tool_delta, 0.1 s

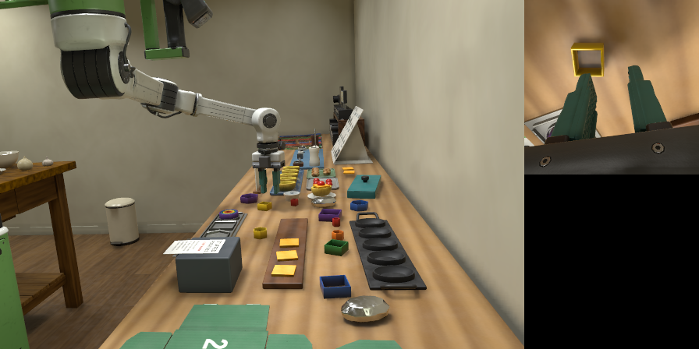R 6 315 1325, 0 100 0, 94 0 -35, 33. Base. Camera 386, -1 20 98, 100 6 0

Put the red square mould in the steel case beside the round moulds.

R541534506500500509500 B500500500
